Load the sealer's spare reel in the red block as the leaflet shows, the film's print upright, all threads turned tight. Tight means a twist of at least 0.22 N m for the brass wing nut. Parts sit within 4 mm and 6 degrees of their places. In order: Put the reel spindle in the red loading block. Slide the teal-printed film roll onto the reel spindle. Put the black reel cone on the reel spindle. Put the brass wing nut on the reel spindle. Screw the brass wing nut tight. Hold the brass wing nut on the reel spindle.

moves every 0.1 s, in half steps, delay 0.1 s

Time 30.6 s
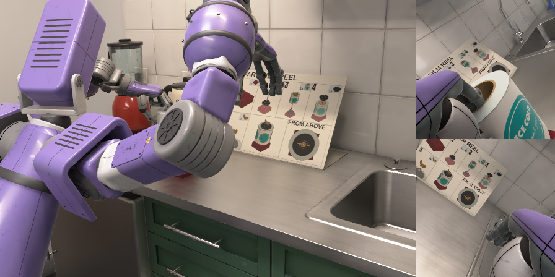C517 R522542474500600500563500578096t515488623i521606624m504606625r487607622e494543402 L461576565531595509407533483024t517473624i524434626m508434626r490457555e359562590

L498506499
L498504499
hold
L500500500
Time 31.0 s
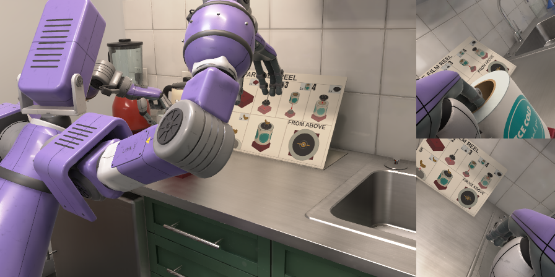C517 R522541474500600500563500578096t515488623i521606624m504606625r487607622e494543402 L460578565532594509407533483024t516473624i524434626m508434626r490457555e358563590

hold
hold
L502504499500500500500t502475492i498513496m498514494
L502502499t500494499i500503499m499504499
Lt500501500i500499500m500499500
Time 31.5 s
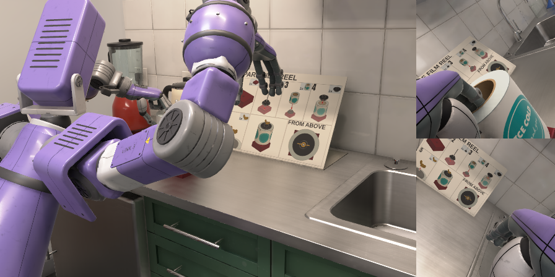C517 R522541474500600500563500578096t515488623i521606624m504606625r487607622e494543402 L460578565531595509407532483025t516473624i524434626m508434626r490457555e358563590

Lt500501500i500498500m501499500
L500500500t500501500i500498500m501498500
Lt500502500i500498500m500498500
Lt500505500i500494500m499494499r500501503
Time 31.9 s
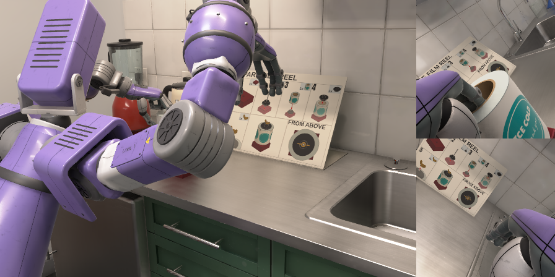C517 R522542474500600500563500578096t515488623i521606624m504606625r487607622e494543402 L461578565532594509407533483030t516476624i525431626m508431627r490457555e358563590

L500500500t500507500i499492499m499493499r500502506
Lt500505500i499494499m499495499r500503507
Li499498500r500502506
L500496500m499500500r500501505
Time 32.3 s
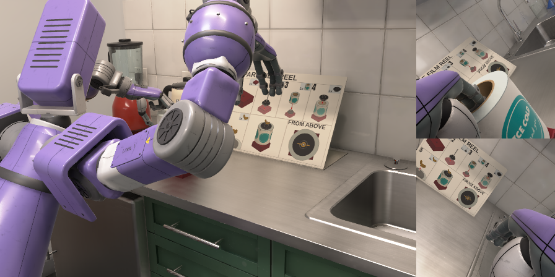C517 R522542474500600500563500578096t515488623i521606624m504606625r487607622e494543402 L461578565532594509407533483043t515482624i524424625m507425626r490460562e358563590

L500476500i500501500r500500503
L498450501t500499500
L492426509
L482418524r500500501
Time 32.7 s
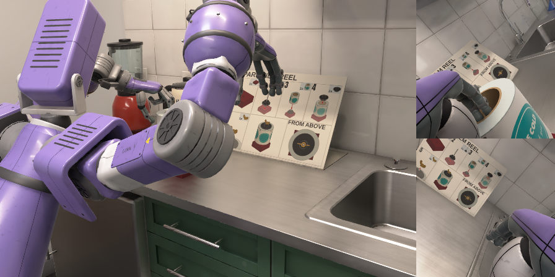C517 R522542474500600500563500578096t515488623i521606624m504606625r487607622e494543402 L460571565532594509407533483042t516482624i524425625m506425626r490460565e359561590

L460440551e460484491
L442478575e428508489
L431504588499496502500
L430516591497490505500
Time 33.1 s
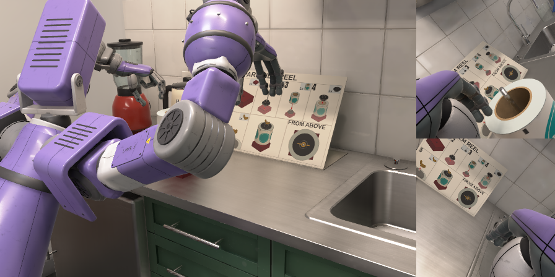C517 R522541474500600500563500578096t515488623i521606624m504606625r487607622e494543402 L451562577532594509407533483041t516481624i524425625m506425626r490460566e352558588

L435526585494484510500
L436534583493478512500
L438542582492472515500
L441548579490468517500
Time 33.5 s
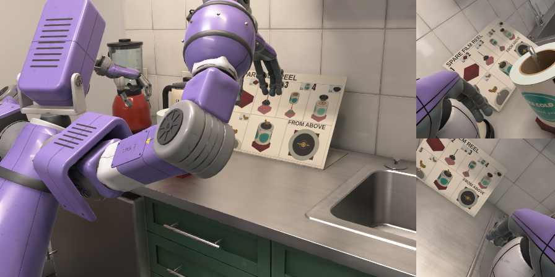C517 R522542474500600500563500578096t515488623i521606624m504606625r487607622e494544402 L437567594524597509408526470041t516481624i524425625m506425626r490460566e339563585

L446548574488466518500
L446548574488466518500
L447552575490466517500
L446558574491468519500e488506493
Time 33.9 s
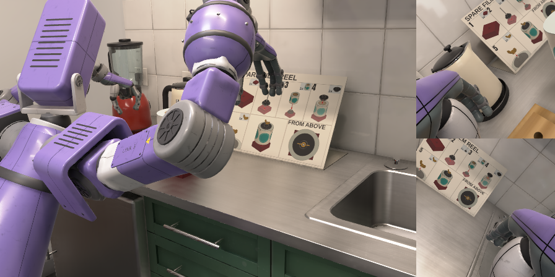C517 R522542474500600500563500578096t515488623i521606624m504606625r487607622e494543402 L425577610511599504416511448041t516481624i524425625m506425626r490460566e334566583

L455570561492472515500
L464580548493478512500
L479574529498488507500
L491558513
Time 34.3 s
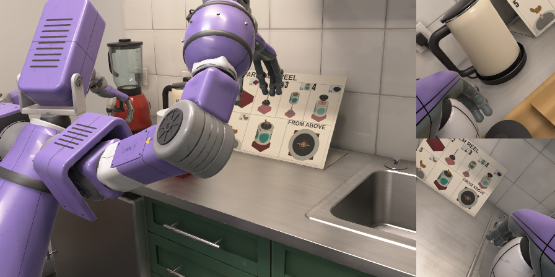C517 R522541474500600500563500578096t515488623i521606624m504606625r487607622e494543402 L416592621500600500426500433041t516481624i524425625m506425626r490460566e332568582

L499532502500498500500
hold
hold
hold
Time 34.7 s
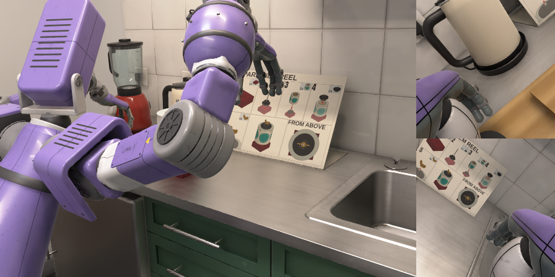C517 R522541474500600500563500578096t515488623i521606624m504606625r487607622e494543402 L416598622500600500427500432041t516481624i524425625m506425626r490460566e330571582

hold
L479500508
L459502516502502499500
L445512520
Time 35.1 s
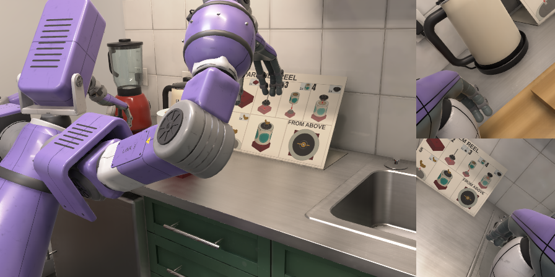C517 R522542474500600500563500578096t515488623i521606624m504606625r487607622e494543402 L413598623500600500427500432041t516481624i524425625m506425626r490460566e329571581

L451522518
L470534513
L489536505
L498526501
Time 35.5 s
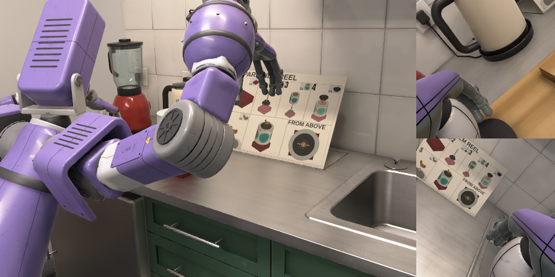C517 R522541474500600500563500578096t515488623i521606624m504606625r487607622e494543402 L405603626500600500426500433041t516481624i524425625m506425626r490460566e322572577

hold
hold
L502500499
L502498499
L500484500
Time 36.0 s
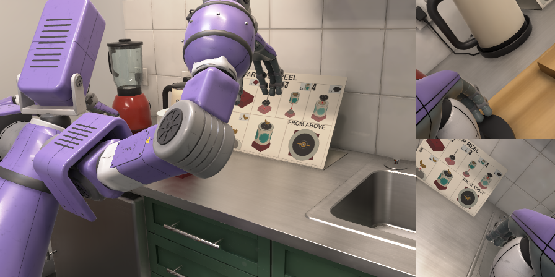C517 R522541474500600500563500578096t515488623i521606624m504606625r487607622e494543402 L405605626500600500426500433041t516481624i524425625m506425626r490460566e322573577

L498470501
L491462505
L481464507
L474476511
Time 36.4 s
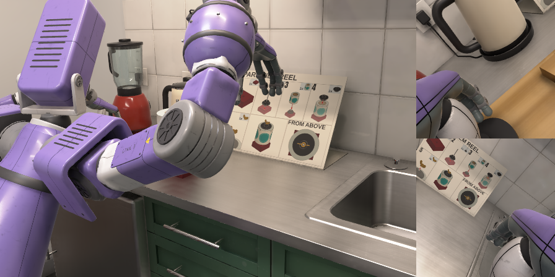C517 R522542474500600500563500578096t515488623i521606624m504606625r487607622e494543402 L405601626500600500426500433041t516481624i524425625m506425626r490460566e322572577

L472494510
L481504507
hold
hold
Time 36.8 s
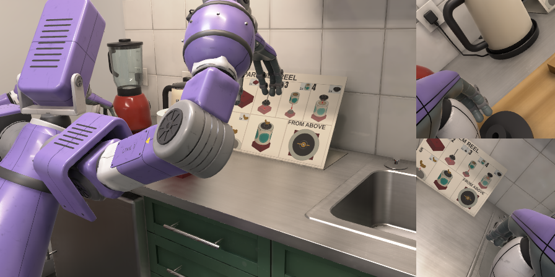C517 R522541474500600500563500578096t515488623i521606624m504606625r487607622e494543402 L400598628500600500426500433041t516481624i524425625m506425626r490460566e320571575

hold
L500514500498500501500
L500530500
L500538500
L500534500
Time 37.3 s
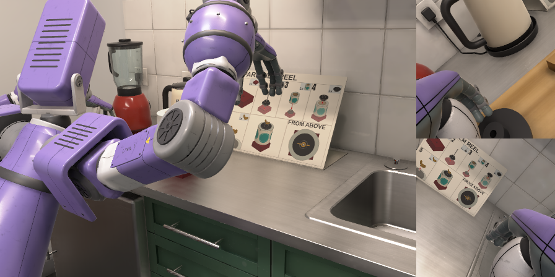C517 R522541474500600500563500578096t515488623i521606624m504606625r487607622e494543402 L400601629500600500426500433041t516481624i524425625m506425626r490460566e320572575

L500520500
L500508500
hold
hold
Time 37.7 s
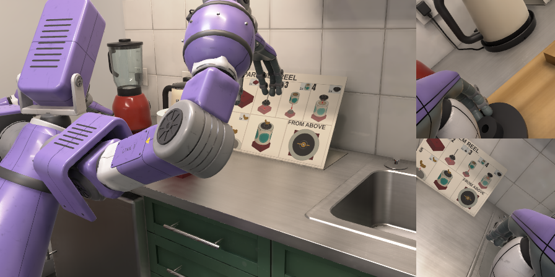C517 R522541474500600500563500578096t515488623i521606624m504606625r487607622e494543402 L400605629500600500426500433041t516481624i524425625m506425626r490460566e319573575

Lt499495500i500505500m500506500
Lt499489500i500511500m500512500
Lt500489500i500512500
Lt500497500i500501500m500502499r500500499
Lt501493498i499500499m500502498r500499498
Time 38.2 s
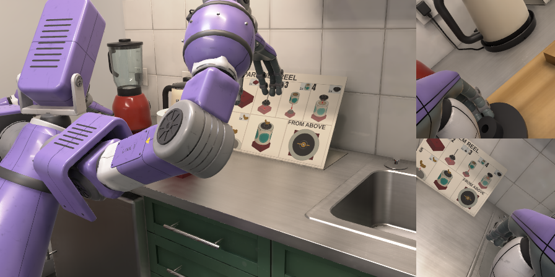C517 R522541474500600500563500578096t515488623i521606624m504606625r487607622e494543402 L400605629500600500426500433027t515475625i524433626m506433626r490460566e319573575

Lt501487496i499503498m500504497r500500497
Lt501486496i499506498m500506497r500500497
Lt501486496i499508498m499509497r500500497
Lr500500497
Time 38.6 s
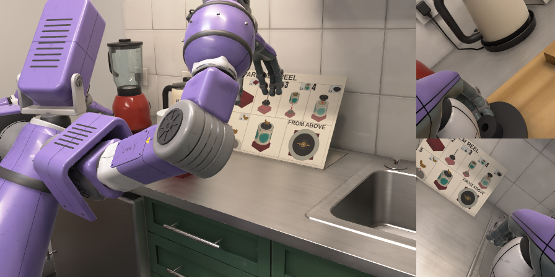C517 R522541474500600500563500578096t515488623i521606624m504606625r487607622e494543402 L400605629500600500426500433026t515473624i523432625m507432625r490460564e319573575

Li499508498r500500497
Lt501485496r500500497
L500486500r500499497
L500464500r500499497
